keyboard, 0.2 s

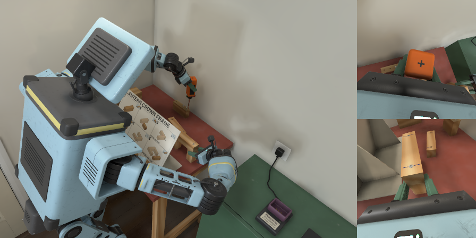R 159 1002 934, -58 50 64, 74 0 67, 38. L 146 815 1236, 62 77 17, 27 0 -96, 42. Base. Camera 1072, 5 65 76, 100 -8 0

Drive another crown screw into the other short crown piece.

R> x10 L> a3 f6 w34 x10
